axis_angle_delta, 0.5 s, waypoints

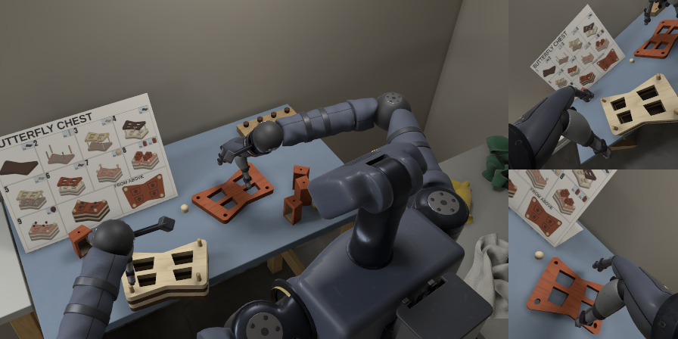R 582 -73 94, 1 3 -100, 100 5 2, 96, tips 15 -11 123, 24 104 125, 6 106 125, -10 40 66, -21 39 60. L 430 316 182, 0 0 -100, -98 20 0, 96, tips 15 13 123, 24 -106 124, 7 -106 126, -10 -40 66, -21 -39 60. Base. Camera -297 500 1147, 57 -42 -71, -58 -81 1

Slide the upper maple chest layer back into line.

right position: 0.0 -0.4 -0.4; rotation: -0.37 0.12 0.92 3.7; thumb: 0.0 -0.1 0.0; index: 0.0 0.0 0.0; middle: 0.0 0.0 0.0; ring: 0.0 0.0 0.0; little: 0.0 0.0 0.0
left position: 0.6 -8.7 -7.0; rotation: -0.02 -0.01 -1.00 12.9; thumb: 0.0 0.0 0.0; index: 0.0 0.0 0.0; middle: 0.0 0.0 0.0; ring: 0.0 0.0 0.0; little: 0.0 0.0 0.0
base: 0.0 0.0 0.0
